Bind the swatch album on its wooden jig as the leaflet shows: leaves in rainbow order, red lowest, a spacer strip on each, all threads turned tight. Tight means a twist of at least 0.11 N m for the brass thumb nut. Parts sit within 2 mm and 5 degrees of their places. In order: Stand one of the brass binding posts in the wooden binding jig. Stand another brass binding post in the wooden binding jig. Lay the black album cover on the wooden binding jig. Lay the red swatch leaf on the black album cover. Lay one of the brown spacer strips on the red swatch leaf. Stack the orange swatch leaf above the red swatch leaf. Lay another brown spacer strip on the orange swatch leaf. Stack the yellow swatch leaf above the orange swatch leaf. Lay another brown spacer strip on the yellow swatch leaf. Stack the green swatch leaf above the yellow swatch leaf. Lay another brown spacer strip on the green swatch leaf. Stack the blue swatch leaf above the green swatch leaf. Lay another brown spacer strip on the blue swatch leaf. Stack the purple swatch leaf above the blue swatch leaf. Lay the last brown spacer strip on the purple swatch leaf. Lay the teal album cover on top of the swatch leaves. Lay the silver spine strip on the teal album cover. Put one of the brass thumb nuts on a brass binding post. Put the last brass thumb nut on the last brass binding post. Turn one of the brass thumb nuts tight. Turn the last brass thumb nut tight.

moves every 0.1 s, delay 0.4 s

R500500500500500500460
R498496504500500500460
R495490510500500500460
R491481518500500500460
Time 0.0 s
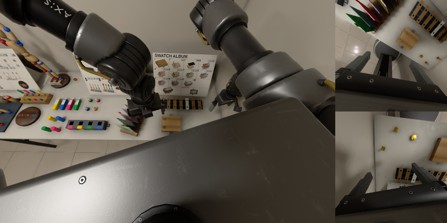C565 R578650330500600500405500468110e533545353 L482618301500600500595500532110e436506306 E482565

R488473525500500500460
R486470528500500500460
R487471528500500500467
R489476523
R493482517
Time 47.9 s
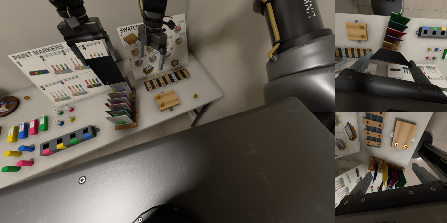C565 R480595356480596479572500431110e552517352 L436580343506598482404500472099e409499296 E482565

R488498491496511508500 L508507491487468486500
R494500495498505504500 L508509493490468484500
L508510495491467483500
L508511497493467482500
L508512499496467482500
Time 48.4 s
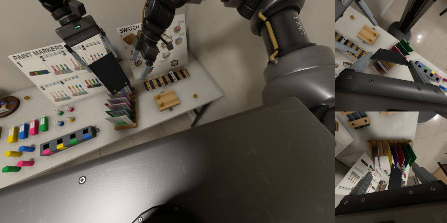C565 R468593346449583478540500409110e564534356 L441580338538587468436500423099e402505297 E482565

L509513501499468481500
L511514503501468481500
L511514505502470483500
R500500500 L511514506503474485500
L509514505503482489500
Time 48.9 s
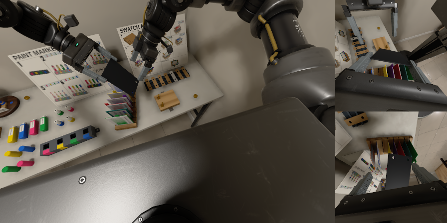C565 R467594346447582478538500408110e566537357 L446586336575566493490500400099e369537284 E482565

L507512505502488493500
L505507503502494497500
hold
hold
L500500500500500500500
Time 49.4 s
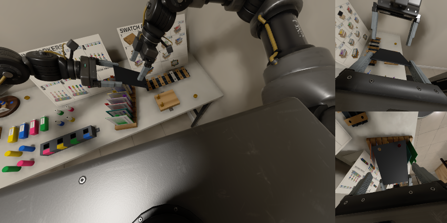C565 R467593346447582478538500408110e566537357 L451594339584545530534500406099e357565266 E482565

R499501499
R496506498
R492512497
R489516496
R489517495
R490514495
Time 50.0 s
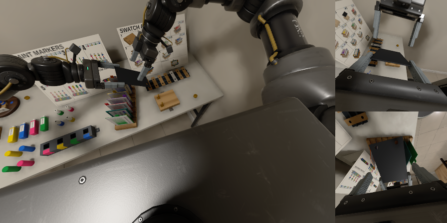C565 R466594346447582478538500408110e566537357 L452595339584543534538500407099e356568265 E482565

R493511497
R497505498
hold
R500500500
R500500500
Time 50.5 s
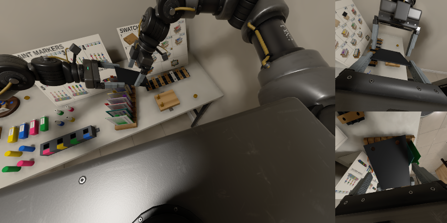C565 R462601343447582478538500408110e560542357 L452595339584543534537500407099e357568264 E482565

R500500500500500501494
hold
hold
R500500499500500500494
hold
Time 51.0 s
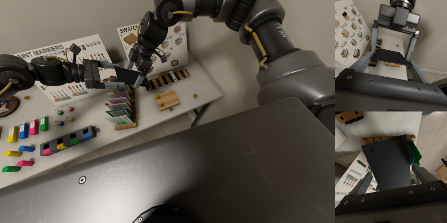C565 R461603343447582478538500408110e559543358 L452595339584543534537500407099e356568265 E482565

R500500500500500500494
hold
R500500500500500500494
hold
hold
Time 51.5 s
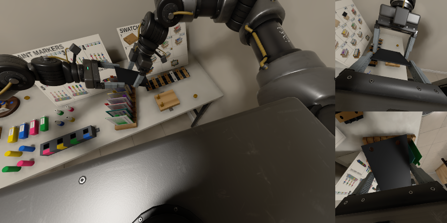C565 R461603343446581478538500408099e560543358 L452595339584543534537500407099e356568264 E482565

L500500499500500500511
hold
L501500500
hold
hold
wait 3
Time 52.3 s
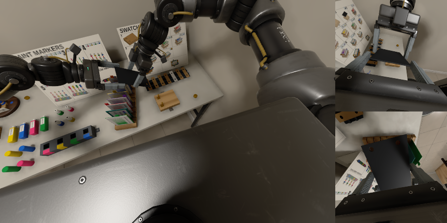C565 R460603343446581478538500408099e560543358 L452595339584543534538500407110e356568264 E482565

L495497498
L488493495
R502501499500497499500 L482485492
R504504498501492498500 L480474491
R508507498502485497500 L485461494
R512510497502478496500 L493448498
R516511498503472495500 L499441499499501501500e500467504
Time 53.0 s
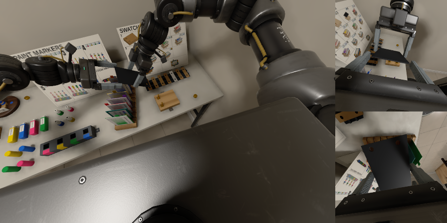C565 R461603343446581478539500408099e560543357 L449593338584543534538500407110e355567262 E482565

R519513498504468495500e478481496 L501438500499502501500e502463508
R520513499506466495500 L501438500499503502500
R519513500506465496500 L500439499499504503500
R519513501506465497500 L500454499498507507500
R520513502507465498500 L500482499497512513500
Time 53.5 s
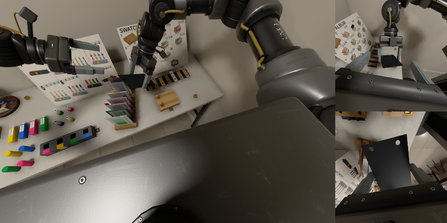C565 R466607342463586464570500429099e555540357 L443568336583544533537500407110e352554259 E482565

R520514504508465498500 L501500500497513514500
R520515504507465499500 L502504501497510512500
R519514504507465500500 L501503500498505508500
R518514504507465501500 L501501499
R517515504507465502500
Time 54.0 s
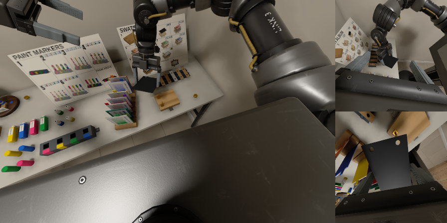C565 R477614343494592460599501486099e541530353 L443547336580556520524500403110e358534268 E482565

R517515504506465503500e492489494
R517515505506465504500
R517515505505465505500
R517516505505465505500e508503504
R516516505504465505500e513507507
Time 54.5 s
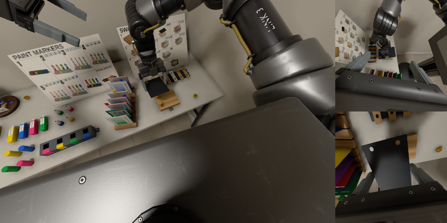C565 R487623345514596475587500549099e532525349 L444548336576564513517500402110e363526273 E482565

R515516504503465506500e517512509
R514515503502465506500e519509508
R515515502501465506500e519507507
R514514501501466507500e525512509
R513512500500467506500e527513509
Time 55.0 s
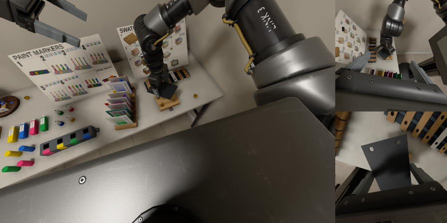C565 R495631348515599494539500592099e533524349 L444548336576564513517500402110e363526273 E482565

R512511499499471505500e524511507
R509509499499477504500e522513506
R506508499499484503500e518514505
R504506499499491502500
hold
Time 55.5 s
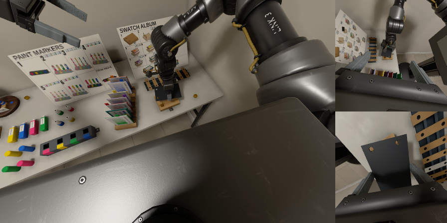C565 R502639349505600501478500598099e545530354 L444548336576564513517500402110e362526273 E482565

R500501500500499500500
R500500500
hold
R500500500
R500502500500500499500
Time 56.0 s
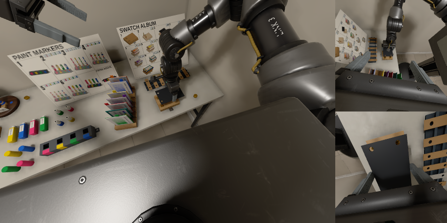C565 R505642348500600500458500591099e552534356 L444548336576564513517500402110e362526272 E482565

R499504500
R499504500
R500505500
R500506500e500508501
R500508500e502515502
R501512500e502518502
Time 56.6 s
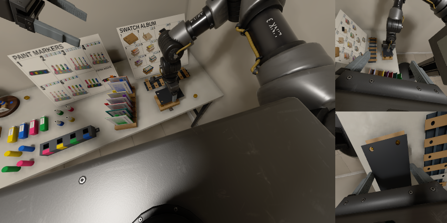C565 R505643348502600500458500591099e551535356 L444548336576564513517500402110e362526273 E482565

R501515500e499516501
R500515500501500500500e499514501
R500512499e497512500
R500510499
R500507500
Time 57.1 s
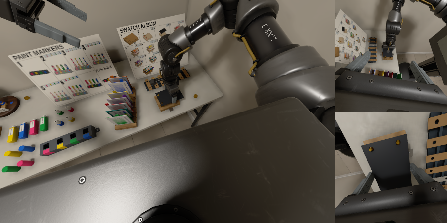C565 R505647348502600500458500591099e552541357 L444548336576564513517500402110e362526273 E482565

R500503500
hold
hold
R500499500500500500511 L500509496500506503500
L500519492500513506500
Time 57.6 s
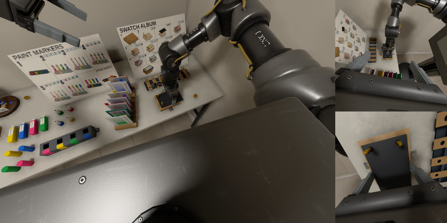C565 R505653348502600501458500591099e551546357 L444548336576564513517500402110e363526273 E482565

L500530489500519509500
R500499500 L500539487500524512500
R500490500 L499545485502529515500e527474520
R500479501500501500500 L498549484504533517500e533469521
R501468504500504500500 L497549484506533516500e534476522
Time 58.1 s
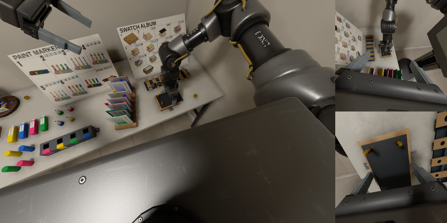C565 R505653348502600501458500591110e551546357 L444553333573568504505501400110e364525274 E482565

R501462510500509500500 L497550485508533516500
R499467524500520500500 L496550488510533514500
R499476536500531499500 L495551489511534513500
R500483540499532498500 L494550491513534511500
R502486536500528497500 L495547493514533509500
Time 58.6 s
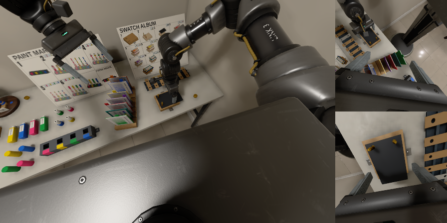C565 R505643350502600501462499592110e552540357 L443579325546585475451500413110e378515285 E482565

R502489526500521496500 L496540494513530507500
R501492518500514497500 L497534494511526505500
R501496509500506498500 L498526496509519503500e504506505
L499519497506512501500e502505503
L500510499
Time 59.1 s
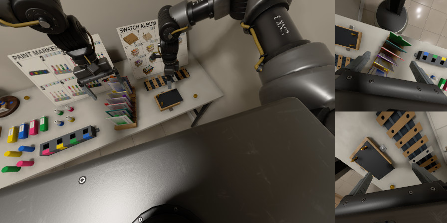C565 R505632367505600499510500599110e554533356 L440605320511597478409500458110e389515294 E482565

R500500500 L500503499501502500500
hold
hold
L500508500500499500500
L499516500
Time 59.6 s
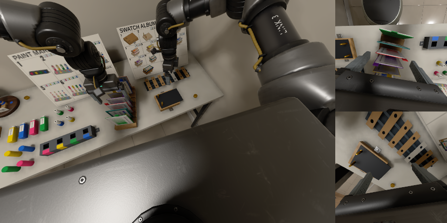C565 R505630371507600498519500598110e552533356 L440615319502599488402500482110e391519298 E482565

L499521500499499500500
L500522500
L500518499
L500512499
hold
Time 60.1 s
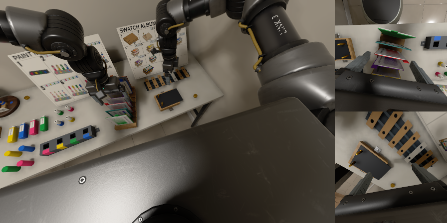C565 R505630371507600498519500598110e552533356 L439620319502599488402500482110e391521299 E482565

hold
hold
L500500500500500500494
hold
L500500500500500500494
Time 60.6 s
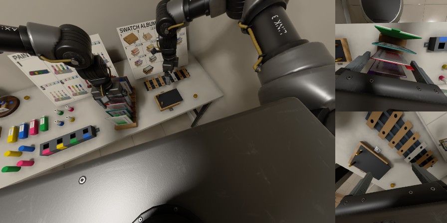C565 R505630371507600498519500598110e552533356 L439626319502599487402500482110e391527301 E482565

hold
L500500500500500500494
hold
L500500500500500500494
hold
hold
